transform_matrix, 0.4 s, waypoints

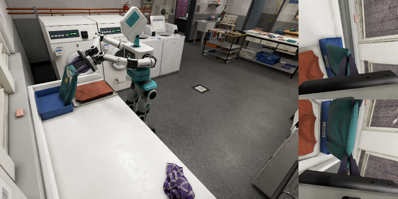R 696 -111 1141, 91 0 -40, 40 0 91, 9. L 696 79 1141, 92 -1 -40, 40 1 92, 8. Base. Camera 944 1363 1731, -52 -64 -57, -80 59 6
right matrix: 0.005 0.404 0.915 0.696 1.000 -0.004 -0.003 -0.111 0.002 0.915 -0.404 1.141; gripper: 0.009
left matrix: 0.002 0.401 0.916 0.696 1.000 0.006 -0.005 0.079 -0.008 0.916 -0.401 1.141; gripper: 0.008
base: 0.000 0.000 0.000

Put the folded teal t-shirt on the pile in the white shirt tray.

right matrix: 0.001 0.637 0.771 0.571 1.000 0.002 -0.003 -0.115 -0.003 0.771 -0.637 1.047; gripper: 0.006
left matrix: -0.005 0.635 0.772 0.571 1.000 0.003 0.005 0.077 0.001 0.772 -0.635 1.047; gripper: 0.007
